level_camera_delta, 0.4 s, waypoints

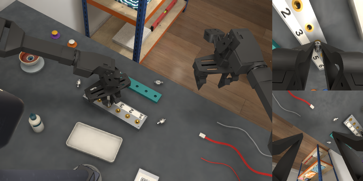R 274 669 467, -5 100 -1, -98 -6 -19, 66. L -33 839 493, -1 100 0, -87 0 -50, 14. Camera 882, 6 84 55, 100 -8 0

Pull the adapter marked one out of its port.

R500500500499500500500 L497498499501411502497
